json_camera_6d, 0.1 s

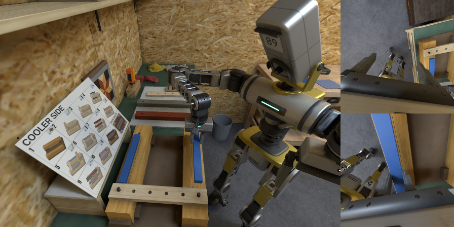R 118 122 769, 1 80 60, -100 -4 7, 29. L 293 167 352, 2 80 60, -86 -30 42, 110. Base. Camera 737, -1 -80 -60
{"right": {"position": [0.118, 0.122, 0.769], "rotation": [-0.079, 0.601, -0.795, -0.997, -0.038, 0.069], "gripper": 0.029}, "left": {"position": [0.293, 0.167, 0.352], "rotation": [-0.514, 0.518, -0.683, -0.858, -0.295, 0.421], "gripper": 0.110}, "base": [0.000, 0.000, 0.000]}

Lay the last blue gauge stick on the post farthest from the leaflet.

{"right": {"position": [0.119, 0.130, 0.779], "rotation": [-0.079, 0.600, -0.796, -0.997, -0.039, 0.070], "gripper": 0.015}, "left": {"position": [0.293, 0.167, 0.352], "rotation": [-0.514, 0.518, -0.683, -0.858, -0.295, 0.421], "gripper": 0.110}, "base": [0.000, 0.000, 0.000]}
